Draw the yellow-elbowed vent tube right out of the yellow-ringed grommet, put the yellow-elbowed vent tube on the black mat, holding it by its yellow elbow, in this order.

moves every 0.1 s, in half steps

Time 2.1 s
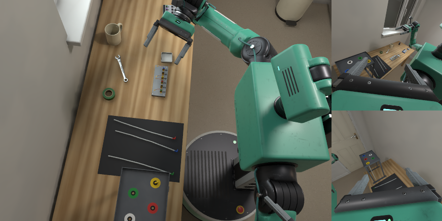C567 R508711387451542424416499554110e554761481 L563694262448534579582494557110e587760182

R502498501500500500460 L502498501
R502502490500502500460
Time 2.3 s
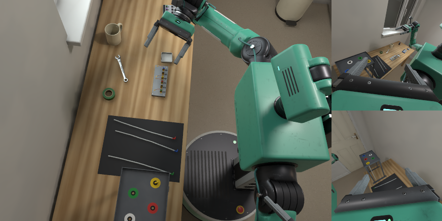C567 R508711387450542424416499554095e554761481 L563694262448534579582494557110e587760182

R500506474501504498460
R497512451503506499473
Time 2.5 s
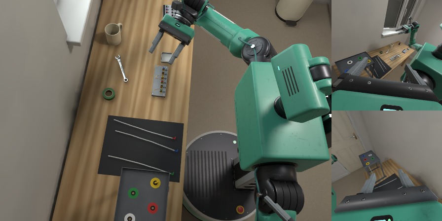C567 R508712384449543425417499556058e552760480 L563694262448534578582494557110e587760182

R493518430503510497500
R492522414503512497500
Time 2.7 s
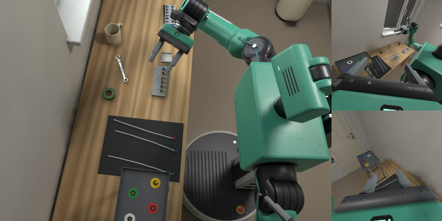C567 R507714375447545428419499559057e546758477 L563694262448534578582494557110e587760182

R494524406504512495500
R493524402504514495500e403484416
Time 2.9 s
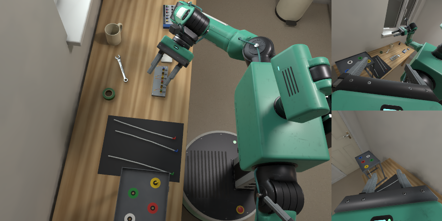C567 R506716368445546430421500562057e537756471 L563694262448534578582494557110e587760182

R493526402503514497500
R496526401503514497500
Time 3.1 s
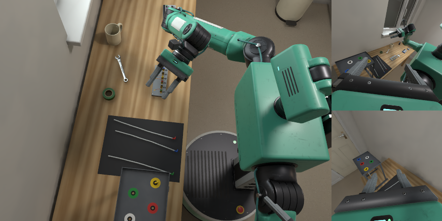C567 R505719357442548434425500566057e527754461 L563694262448534578582494557110e587760182

R498526402504514495500
R500526402504514495500
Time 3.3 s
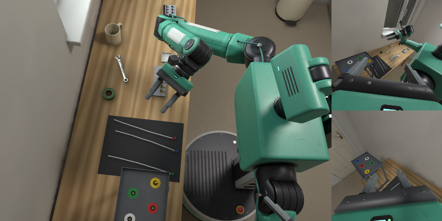C567 R504723344440551438429500570057e518752449 L563694262448534578582494557110e587760182

R500528402504514495500
R502530403503514497500
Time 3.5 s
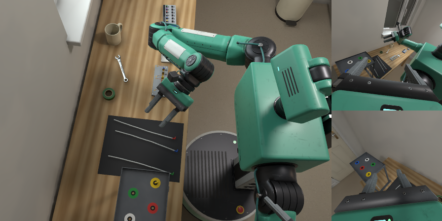C567 R504725336438552441432501573057e512750437 L563694262448534578582494557110e587760182

R503532406503514497500
R506536409504514495500e468464406
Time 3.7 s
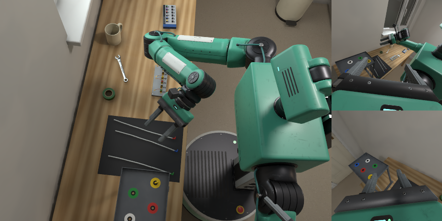C567 R504730323435554446436500577057e507749425 L563694261448534578582494557110e587760182

R507540410502514494500e473440426
R508546414502514496500e478424434
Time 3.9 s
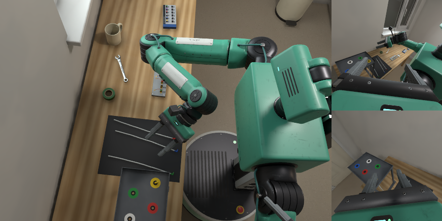C567 R504734313433556451441501581057e504743417 L563694261448534579582494557110e587760182

R511552418504514495500e482434423
R512558425504514495500e488444426
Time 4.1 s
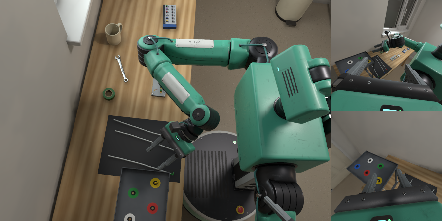C567 R505741304432558455445500584057e502735409 L563694262448534578582494557110e587760182

R512560431504512495500e493450428 L504498502
R510554450502510496500e499464445
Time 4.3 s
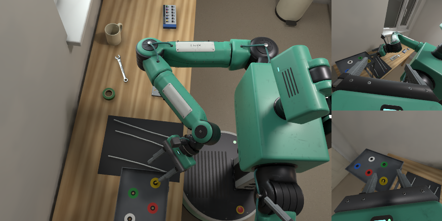C567 R506747296431560459449500586057e501729401 L564695261448534578582494557110e587759182

R509544469e501494461
R506524485500502500500
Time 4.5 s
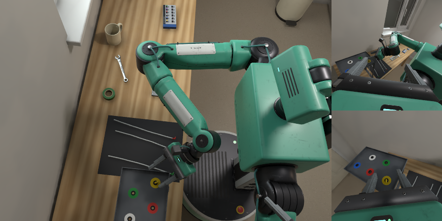C567 R507752293430560460450500587057e501728396 L564695261448534578582494557110e587759182

R506514496
R503498499
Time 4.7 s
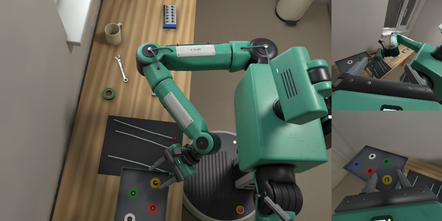C567 R507752293430560461451500587057e501729395 L563694262448534579582494557110e588759181

hold
hold
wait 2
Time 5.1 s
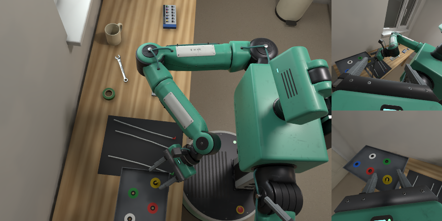C567 R507752293430560461451500587057e501729395 L563694262448534579582494557110e587759182

hold
R505496504
hold
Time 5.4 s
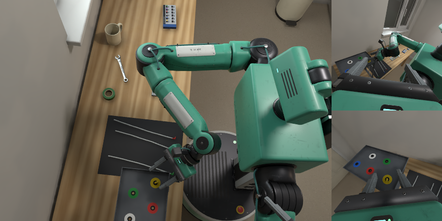C567 R507752293430560461450500587057e501729395 L563694262448534579582494557110e587759181

hold
R503500503500502500476
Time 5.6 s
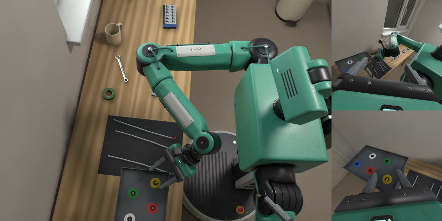C567 R507752293430560461451500587057e501729395 L564694262448534579582494557110e587759181

R503510499500504500500
R502524494498508499500e500492485
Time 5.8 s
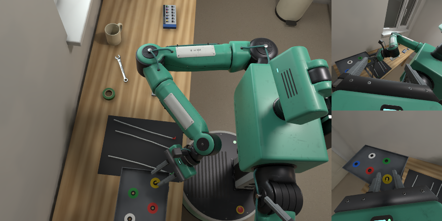C567 R507753293430560462452500588033e501729394 L564694262448534579582494557110e587759182

R500534494498510499500e501478481
R502536496500512500500e500474478
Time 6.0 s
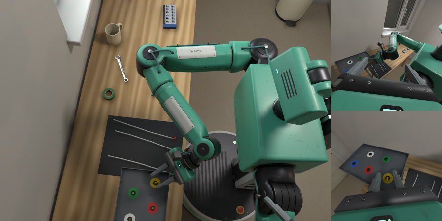C567 R507758292428560465456500590033e501727392 L563694261448534579582494557110e588759181

R503530499500508500500e502476484
R502522501500504500500e503480488
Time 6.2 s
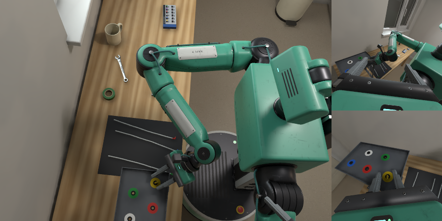C567 R507760291428560466458500591033e502724390 L564694261448534578582494557110e587759182

R501514503e502490494
R501504503e502496496
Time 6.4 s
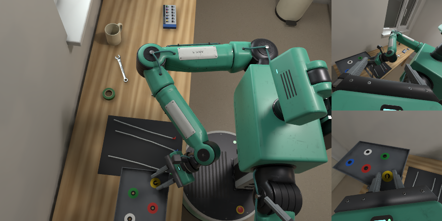C567 R507762291427560467459500591033e502723390 L563694261448534579582494557110e588759181

R503504503e500504500
Re500504500
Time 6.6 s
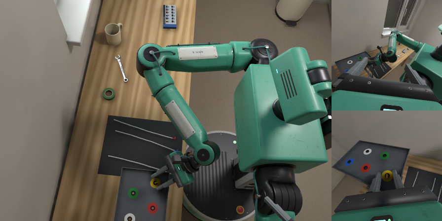C567 R507763291427560467459500591033e502723390 L564694262448534579582494557110e588759181

hold
hold
R501496503
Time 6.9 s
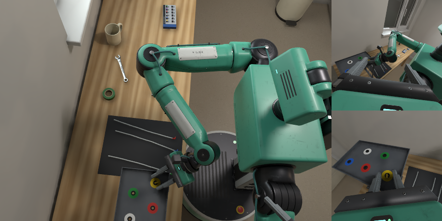C567 R507763291427560467459500591033e502723390 L563694262448534579582494557110e588759181

R501494503
hold
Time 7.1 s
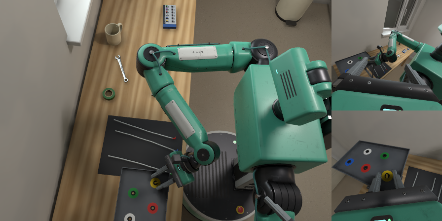C567 R507762291427560467459500591033e502723390 L564694262448534579582494557110e588759181

hold
hold
R504498502500500500466
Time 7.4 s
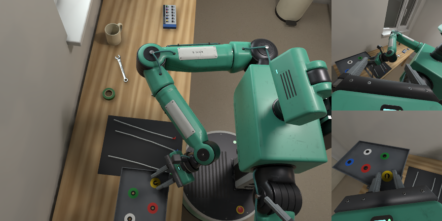C567 R507762291427560467459500591033e502723390 L564694262448534579582494557110e588759181

hold
hold
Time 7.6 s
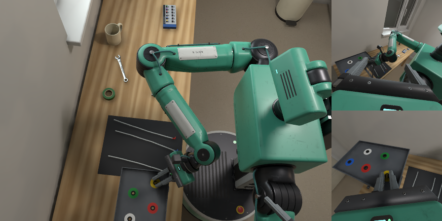C567 R507762291428560467459500591005e502723390 L564694262448534579582494557110e588759181

R501498503
hold
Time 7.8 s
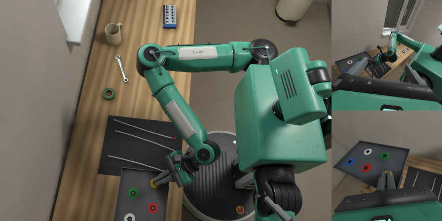C567 R507762291428560467459501591005e502723390 L564694262448534579582494557110e588759181

hold
R501498503
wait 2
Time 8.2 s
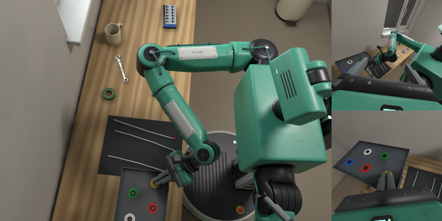C567 R507762291428561467459500591005e502723390 L564694262448534579582494557110e588759181

hold
R501486503
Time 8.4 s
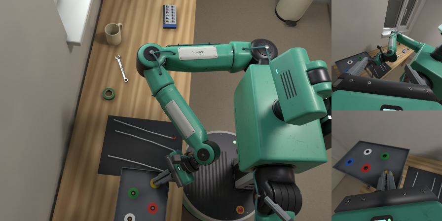C567 R507762291428561467459500591005e502723390 L564694262448534579582494557110e588759181

R501472503
R504454502
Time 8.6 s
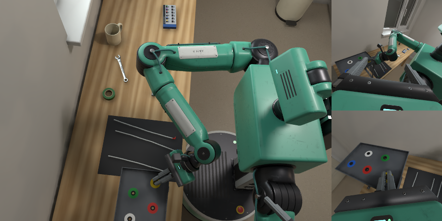C567 R507759291428560467459500591005e502722390 L563694261448534579582494557110e588759181

R504440502
R504418502
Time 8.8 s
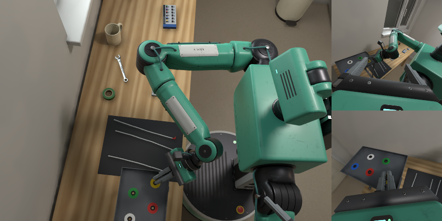C567 R507751291428560467459500591005e502719390 L563694262448534579582494557110e588759181

R504400502
R504392502
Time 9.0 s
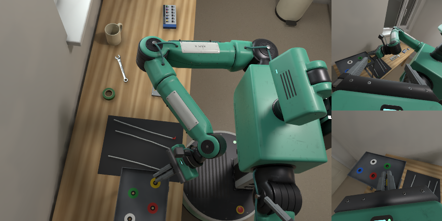C567 R507740291428561467459500591005e503713391 L563694262448534579582494557110e588759181

R504390502e512440498
R503388503e515434500
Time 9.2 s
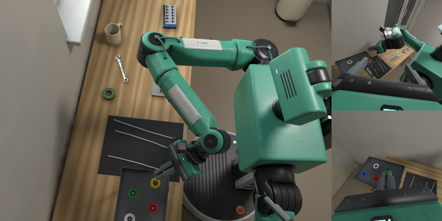C567 R507729291428561467459500591005e504707391 L563694262448534579582494557110e588759181

R503388503e522420505
R504388502e528410510
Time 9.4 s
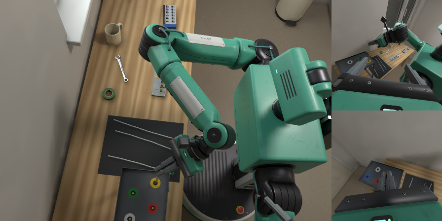C567 R507717292428561467459500591005e506699391 L563694262448534579582494557110e588759181

R504388502e528422505
R503388503
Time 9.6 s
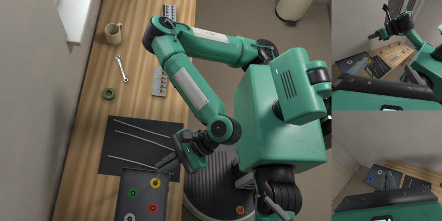C567 R507705291428561467459500591005e509690392 L564694262448534579582494557110e588759181

R501388503
R501390503e534432501
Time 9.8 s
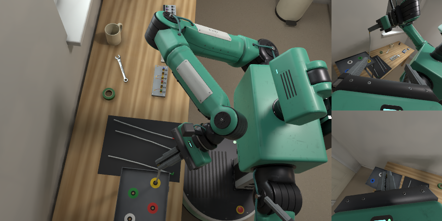C567 R507693292428561467459500591005e512684392 L563694262448534579582494557110e588759181

R504396502e543424507
R506414502e535442504
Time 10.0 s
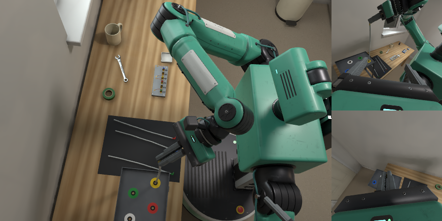C567 R507685291428561467459500591005e516676393 L563694261448534579582494557110e588759181

R503438503
R501466503
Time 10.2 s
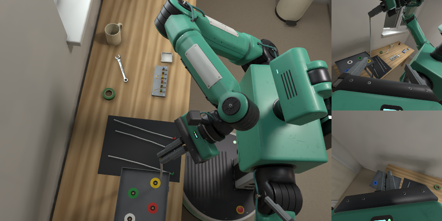C567 R507677292428560467459500591005e519672393 L564694262448534579582494557110e588759181

hold
hold
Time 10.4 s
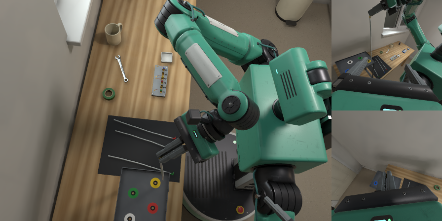C567 R506677292428560467459500591005e519671393 L563694261448534579582494557110e588759181

hold
hold
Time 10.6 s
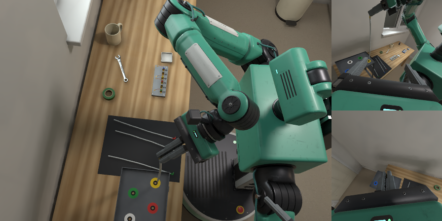C567 R507677292427560467459500591005e519671393 L563694262448534579582494557110e588759181

hold
hold
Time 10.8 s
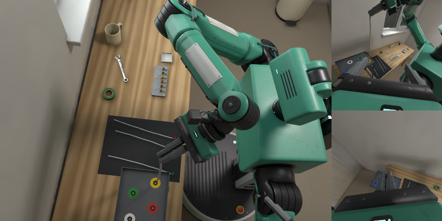C567 R507677292427560467459500591005e519671393 L564694262448534579582494557110e588759181

R505498509500502500500
R506498516500504500500
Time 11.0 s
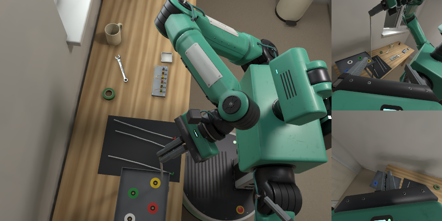C567 R507677292427560467459500591005e519671393 L563694261448534579582494557110e588759181

R513498527500506500500e512482518
R519498538500510500500e522468531
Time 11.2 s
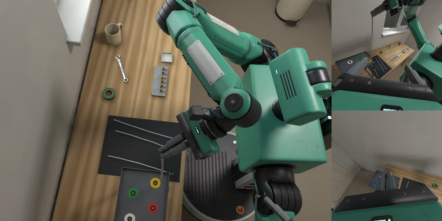C567 R508677295426560469462500592005e520670395 L563694261448534579582494557110e588759181

R526498552500512500500e529462540
R531502565500514500500e535456551
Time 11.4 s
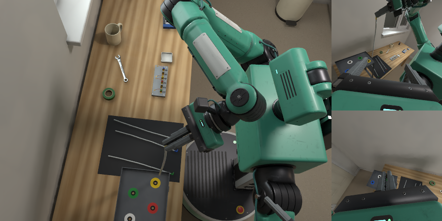C567 R511677301425560473466500594005e523666399 L564694261448534579582494557110e588759181

R537514578500518500500e544452562
R539528588500522500500e544458562
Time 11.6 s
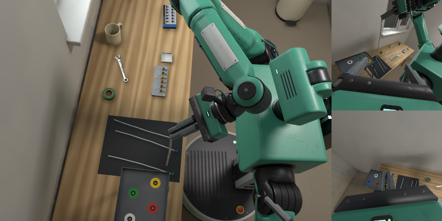C567 R515679309423560478473500596005e528660406 L564694262448534579582494557110e588759181

R539546588501524498500e543464557
R536564580501524498500e539470547
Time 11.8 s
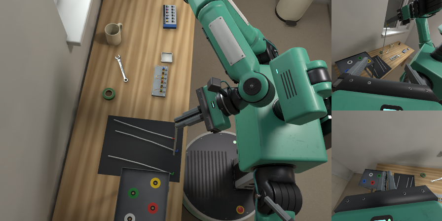C567 R519685318422560485481500598005e533656413 L564694262448534579582494557110e588759181

R532580570501524498500e527480529
R527590559501524498500e530476512
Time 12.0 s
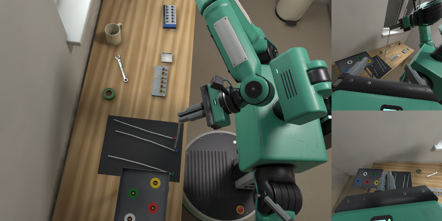C567 R522694325421560491490500599005e536654417 L564694262448534579582494557110e588759181

R520598545501524498500e522480490
R515602532500524500500e501494466
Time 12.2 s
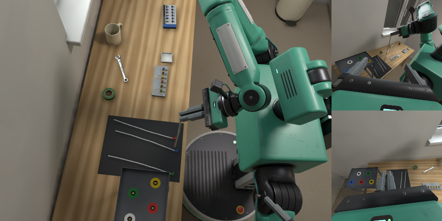C567 R523702328420560497496500600005e539652416 L564694262448534579582494557110e588759181

R509606519499524497500e480508444
R505610509500524496500e470516433
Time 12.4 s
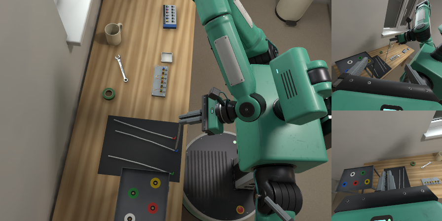C567 R524716331421561505507501600005e537652411 L564694261448534579582494557110e588759181

R502610505499522491500e465526429
R501610503498520488500e462534436
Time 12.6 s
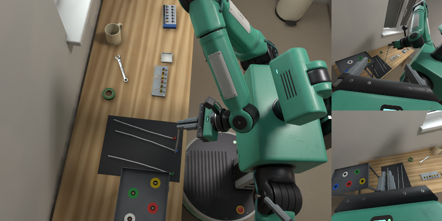C567 R524725331423563510514500599005e533655403 L563694261448534579582494557110e588759181

R503608503498516488500
R503608503498512488500
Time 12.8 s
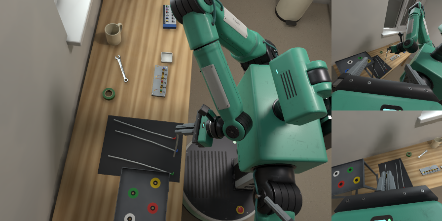C567 R524740331427567516521500598005e529659397 L563694261448534579582494557110e588759181

R501606503496510488500
R501602503496508488500
